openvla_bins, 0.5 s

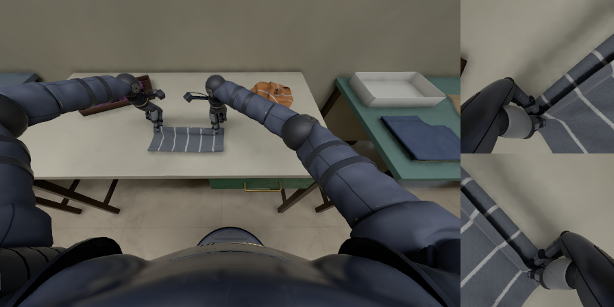R -62 -106 703, 8 86 50, -15 -49 86, 0, tips 17 44 125, 28 50 125, 6 48 125, -10 43 56, -22 42 51. L -330 -115 708, -5 86 51, -10 50 -86, 0, tips 14 -42 124, 22 -50 126, 7 -49 127, -10 -43 56, -22 -42 51. Base. Head 0 57. Camera 1402, 0 -54 -84

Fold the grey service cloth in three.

128 129 129 128 128 128 1 128 124 130 129 130 129 128 130 129 128 128 129 128 128 128 128 130 129 127 128 128 1 127 131 129 129 125 130 129 125 129 128 129 129 128 128 128 128 128 128 128 128
